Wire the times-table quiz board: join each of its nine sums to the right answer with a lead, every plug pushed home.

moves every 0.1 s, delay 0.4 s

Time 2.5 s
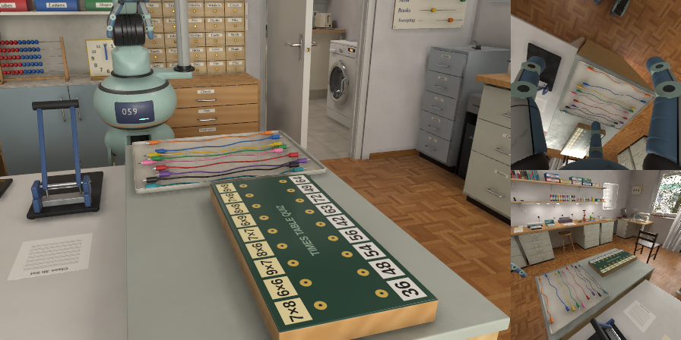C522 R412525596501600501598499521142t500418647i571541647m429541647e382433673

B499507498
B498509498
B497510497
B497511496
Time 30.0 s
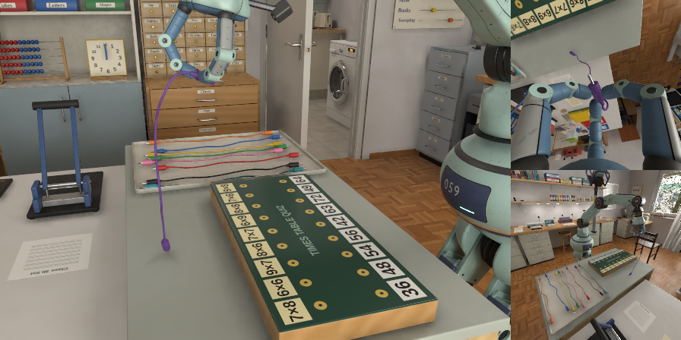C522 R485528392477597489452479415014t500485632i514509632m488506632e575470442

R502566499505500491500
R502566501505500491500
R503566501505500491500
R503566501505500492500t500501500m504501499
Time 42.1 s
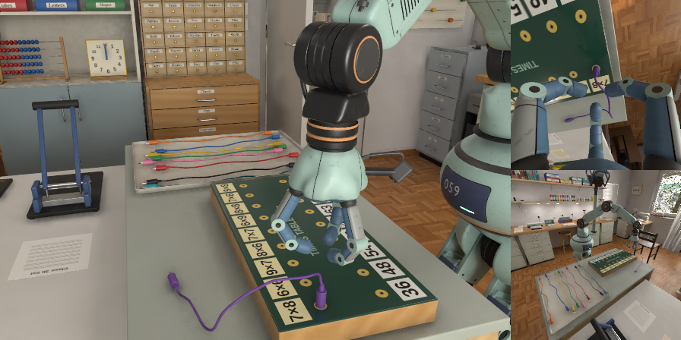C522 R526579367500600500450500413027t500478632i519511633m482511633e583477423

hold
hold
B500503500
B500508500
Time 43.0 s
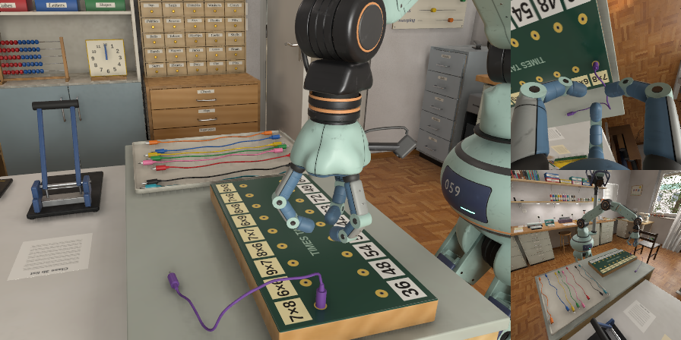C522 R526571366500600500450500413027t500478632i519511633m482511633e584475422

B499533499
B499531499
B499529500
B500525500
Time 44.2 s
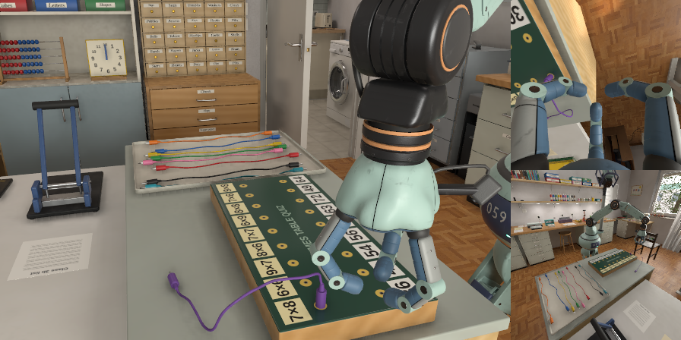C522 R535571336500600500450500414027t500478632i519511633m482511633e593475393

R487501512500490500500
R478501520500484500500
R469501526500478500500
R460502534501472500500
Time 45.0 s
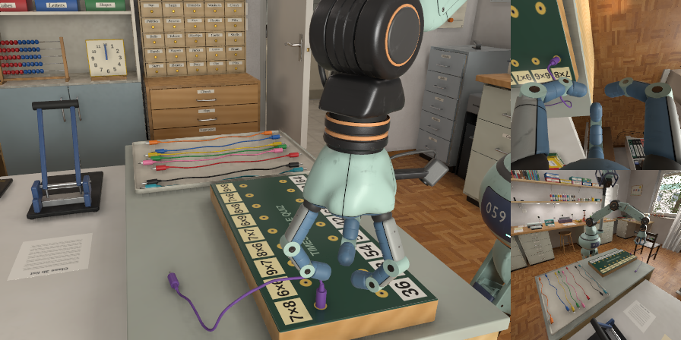C522 R525571344500600499471500404027t500478632i519511633m482511633e588477396

R449504544501462503500
R451511543500461506500
R456519540500463509500
R463528533500476509500
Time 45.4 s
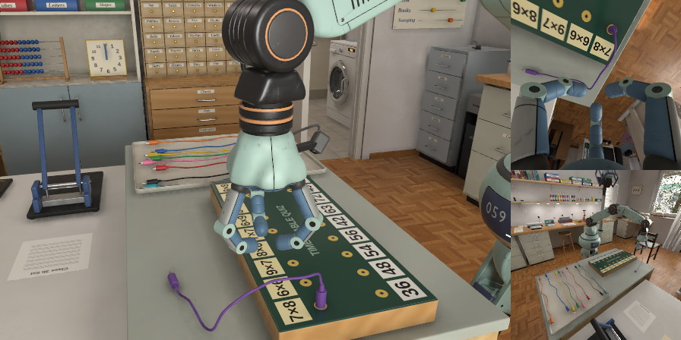C522 R504573363501600499524499403027t500478632i519511633m482511633e577486404

R471535525499490508500
R478540518499498506500
R484538512499500505500
R489531508500500504500
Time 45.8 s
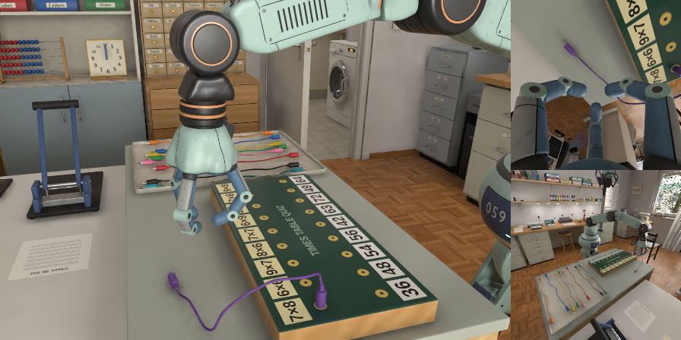C522 R482578382494600498572503431027t500478632i519511633m482511633e567501413

R493520505500500503500
R497510502
hold
hold
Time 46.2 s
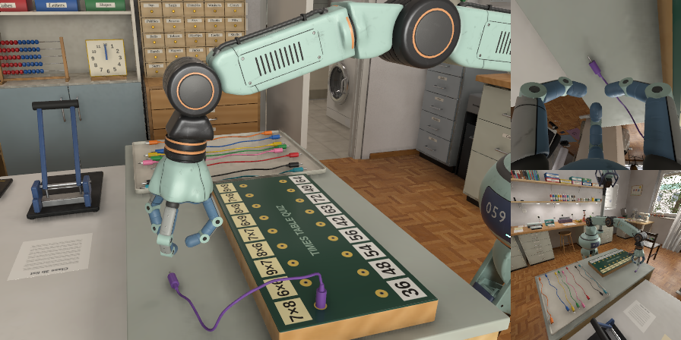C522 R472594390486599495578508438027t500478632i519511633m482511633e563513418

hold
R499506498501500501500
R498513497502500502500
R498517497503499502500
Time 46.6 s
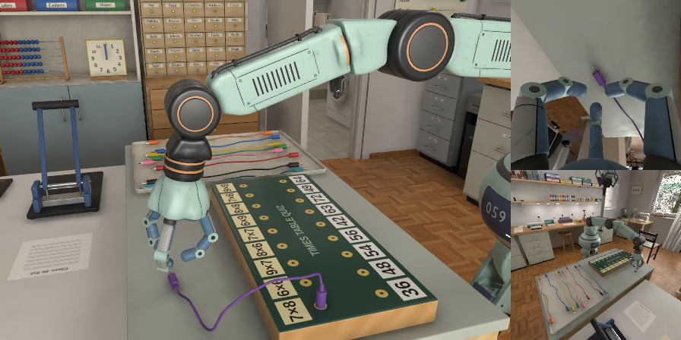C522 R470599392483598495577510438027t500478632i519511633m482511633e562517418

R499518497503499502500
R499516498503500501500
R499514499
R500511499501500500500
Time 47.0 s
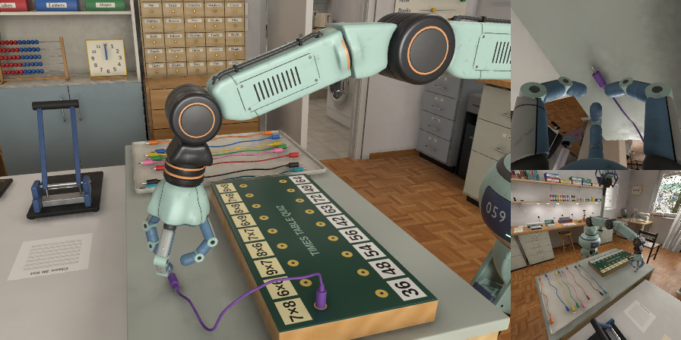C522 R469602391482598497577512438027t500478632i519511633m482511633e562518417

R500508500
hold
hold
hold
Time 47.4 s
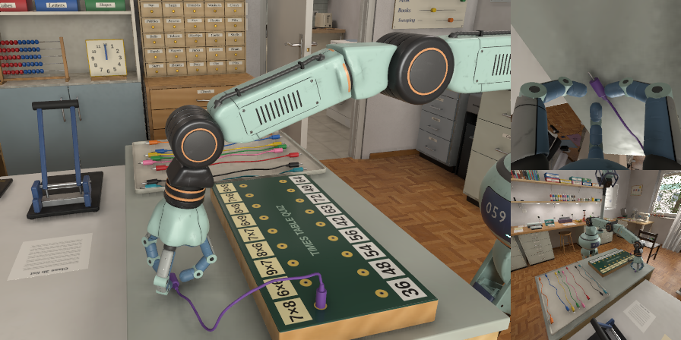C522 R469609391480598500577516439027t500478632i519511633m482511633e562526416

R499503500i502500502
R498503501
hold
hold
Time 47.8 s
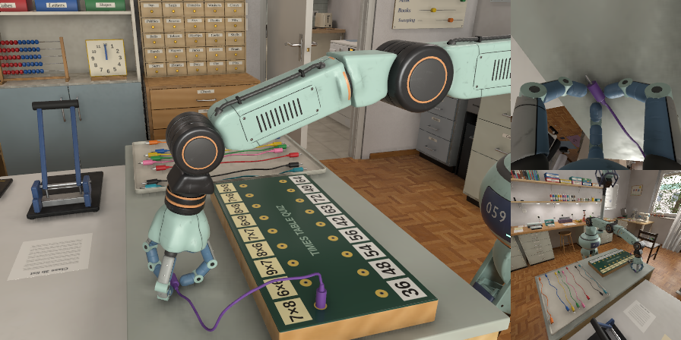C522 R469610391480598501578516439027t500478632i518511631m482511633e562528416

Ri503500503
hold
Rt500505500i499498502m504497500
Ri498498502
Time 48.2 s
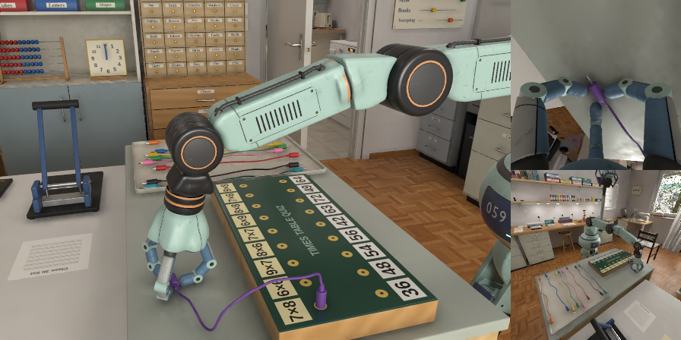C522 R469610391480598501578516439027t500478632i517511631m482511633e562529416

Ri497498501m504497500
Rt500504500i497498501m504498500
Rt500498500i502500501m504498500
Rm504498500
Rt500500499i499499500m502499498
Rt500503499i497498499m503499497
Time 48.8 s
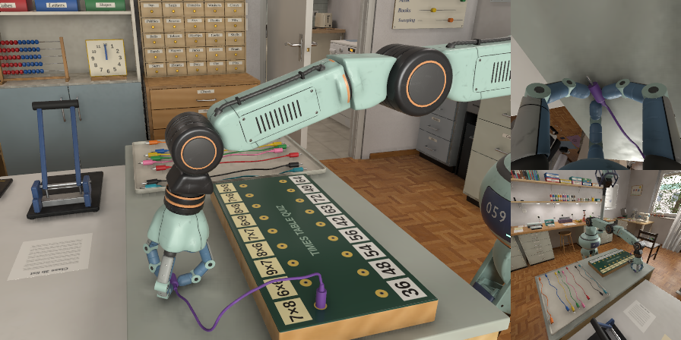C522 R469611391480598501578516439018t500482632i515509631m485508633e562530416

Rt500504499
R499499500
R499496500
R500493500t500501500
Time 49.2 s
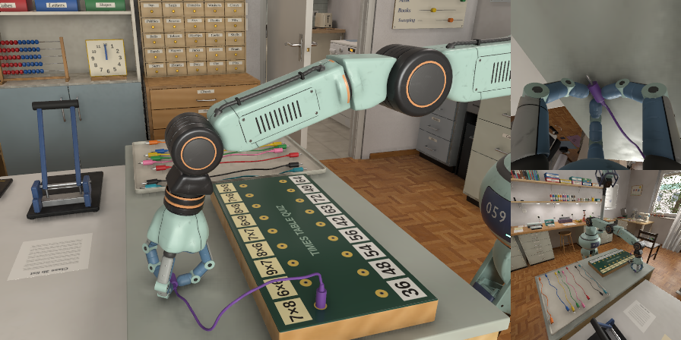C522 R469611391480598501578516439017t500481632i515508631m488507632e562530416

R500489500i496498498
R500481500500500499500
R501474501499501499500m502500499
R502466501498505498500
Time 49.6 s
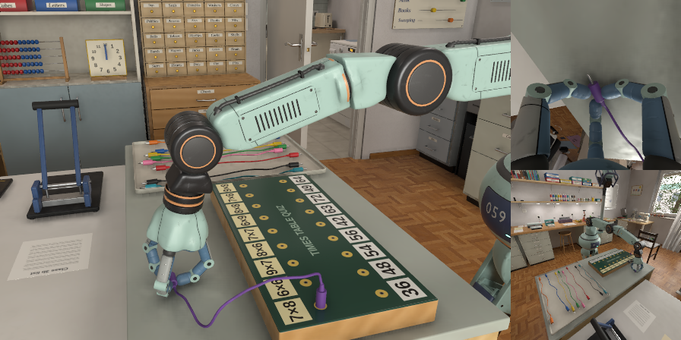C522 R469610391480598501578516439015t500484632i515508632m488506631e562529416

R504462502497513497500
R507464503495528496500
R510467504493541495500t500501499
R516477506493548492500i496499498
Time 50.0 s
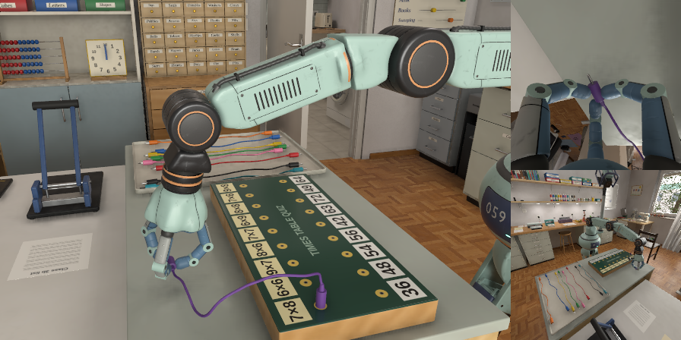C522 R469602391481598500577515438015t500484632i514508631m488506631e562522416

R521487509495549490500m502501500
R526496511497550490500
R529503512499548492500
R526511510500540495500m503500499
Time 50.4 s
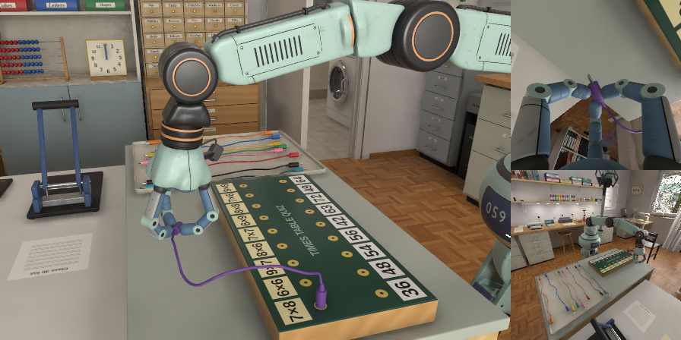C522 R472585392488599499540504409015t500484632i514508631m488506631e563513417

R520520507500530499500
R510531504500517500500
R503538501500505501500m503501499
R499538500
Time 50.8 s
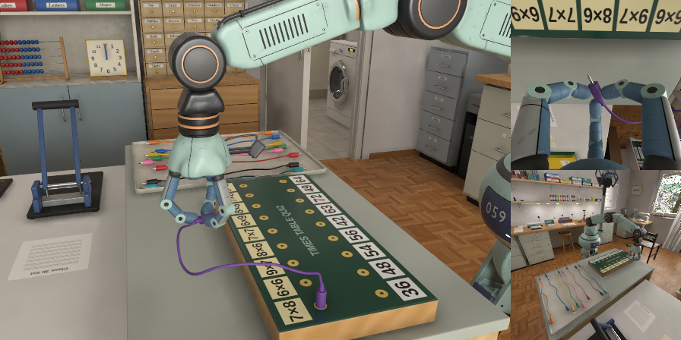C522 R484585397501600500470500405015t500484632i514509631m488507632e565502420

R499529499
R500516500500500501500
R500505500
hold
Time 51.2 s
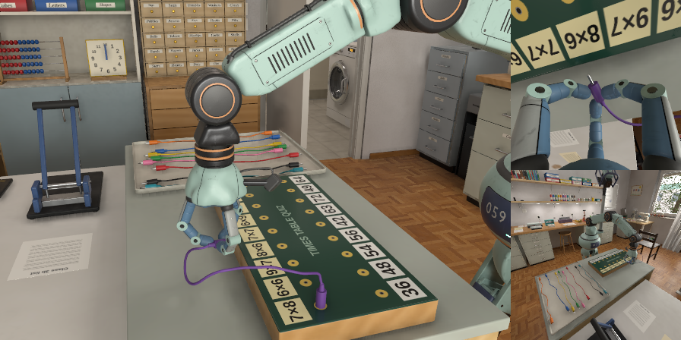C522 R488599398500600500450500413015t500484632i514509631m488507632e565499420

R500500500
Ri495497497
R503500501t500503499i493496495m506499497
R505500501i492496495
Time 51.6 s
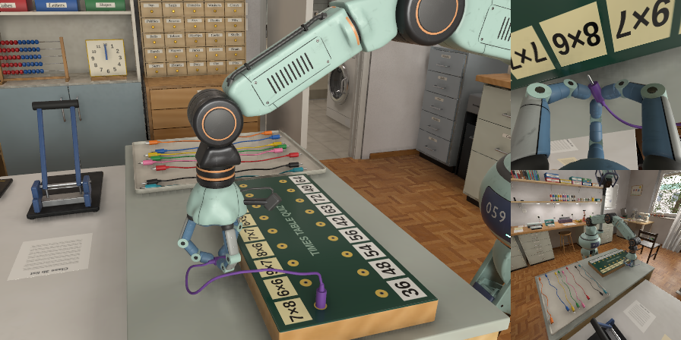C522 R488604398499600500450500413015t500484632i514509631m488507632e564504420

R506500501t500503498
R505500501
R505498501
R505495501t500501499
R505494501
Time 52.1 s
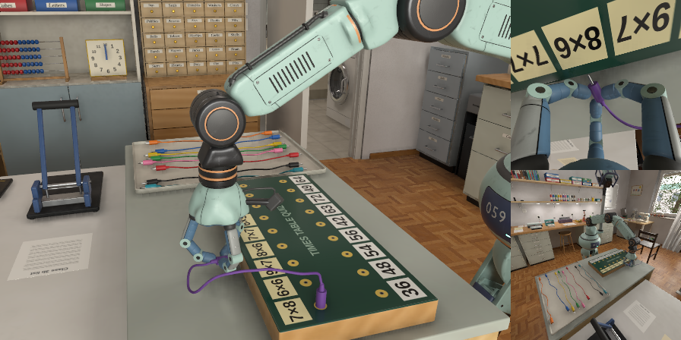C522 R489605399499600500450500413014t500484632i514508631m489507632e564502420

R504494501
R505494501
R505494501m507499497
R506495502i493494494m506499497
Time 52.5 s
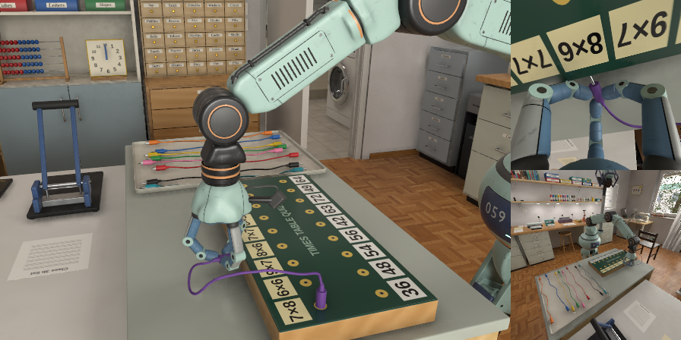C522 R490604399499600500451499413013t500486631i514509631m489506632e565500420

R507496502
R507497502
R507497502t500501499i496496497m506495495
R503497501t500501500i499499501m503496498
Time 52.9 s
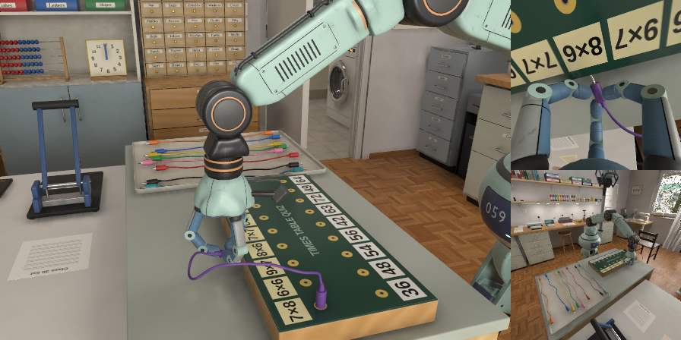C522 R491601399499600500450499413015t500485632i513511632m488508632e566497420

hold
Rt500501501m500499501
Rt500502500i499499500m501499500
Rt500503502i499500503m498501503
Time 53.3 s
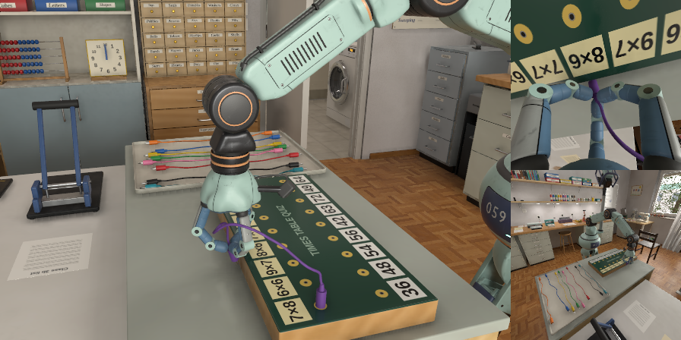C522 R493599400499600500450499413007t500486630i509505627m491507631e567493421

Rt500499501i501501502m499501502
Rt500501500i498499500m502499500
Rt500504498i494496496m507496496
hold
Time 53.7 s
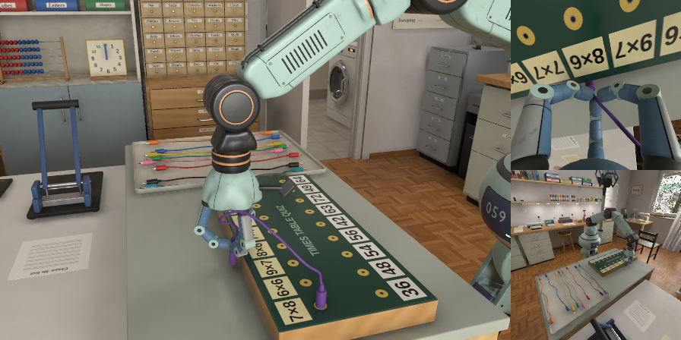C522 R494599400499600500450500413004t500488631i509505629m493504630e567493421

hold
hold
Rt500503498
hold
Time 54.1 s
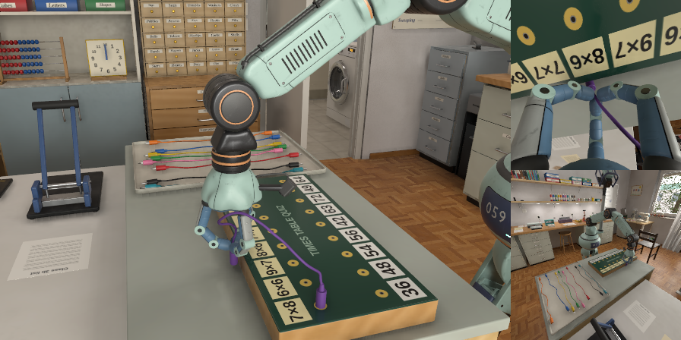C522 R494599400499600500450500413003t500489631i509505631m493504631e567493421

hold
hold
hold
hold
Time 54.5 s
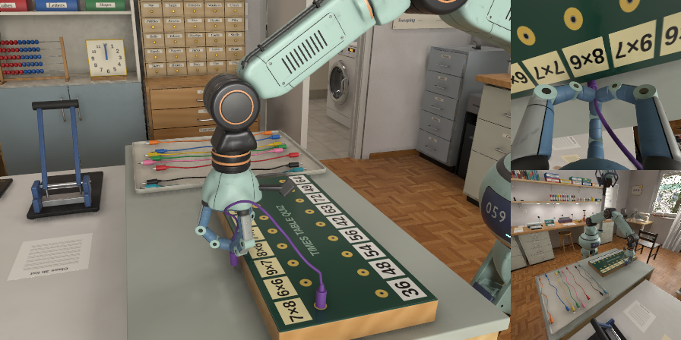C522 R494599400499600500450500413000t500491631i507504630m494503630e567493421

hold
hold
hold
hold
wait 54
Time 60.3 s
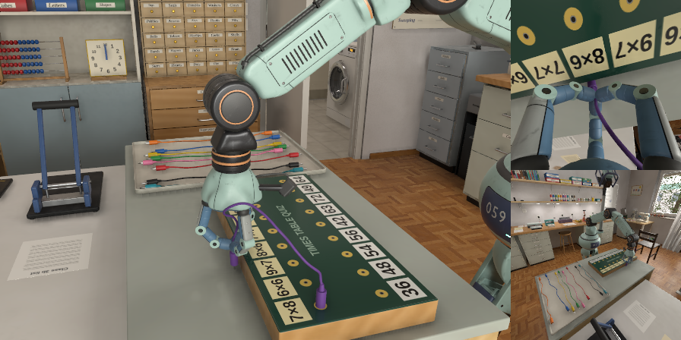C522 R494599400499600500450500413000t500491631i507503630m494502630e567493421

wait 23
R499490500500496500500t500504498i494498497m506497496
R499478500500491500500i494497497m507497496
R498466500500487500500t500504498
R498457500500484500500
R501453500500481499500t500503498i495498498m505498497
R509455502500481499500t500502499i497499499m504499498
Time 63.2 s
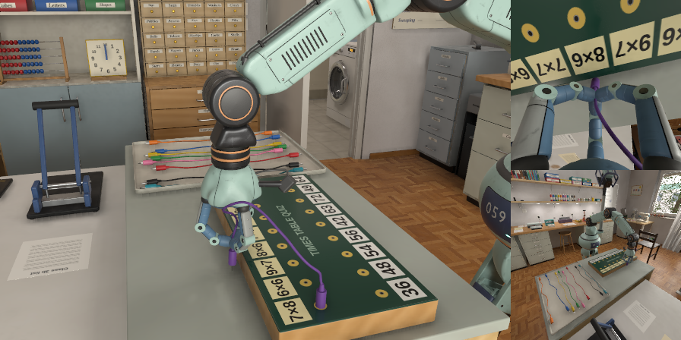C522 R493596400499600500454500411000t500491631i507503630m494502630e568492421

R528467507500493500500t500501499i498500499m503499499
R546482512500508500500t500501500i498500500m502500500
R556492515500515499500i499501500
R559498516500516499500t500501500
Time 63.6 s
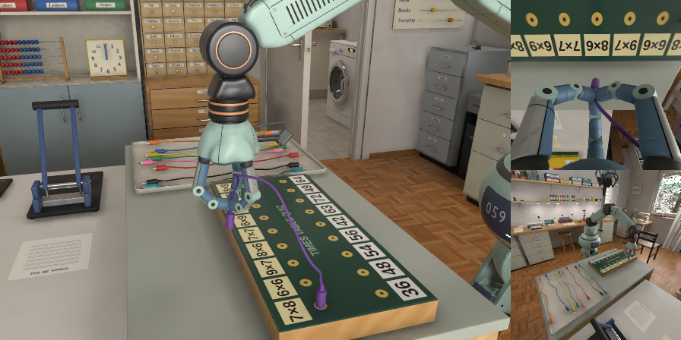C522 R493578400500600499478499402000t500491631i507503631m494502631e571484422

R558504515500516499500i499500500
R554510514500515499500m501500500
R540523510500511499500i499500500
R522534506500505499500
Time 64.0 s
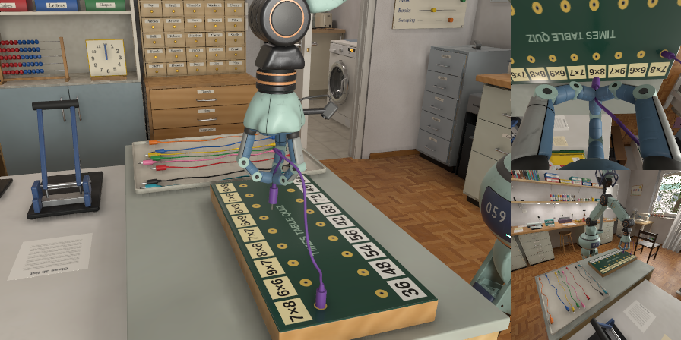C522 R510570405499600499471499404000t500491632i508504632m494503632e584464425

R509534502
R502526500
R500514500
hold
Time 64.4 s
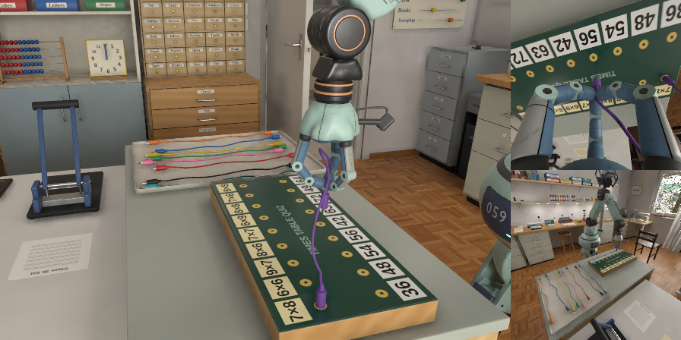C522 R532575411499600499452499413001t500491633i508504632m494503632e595453428

hold
hold
hold
R505497501
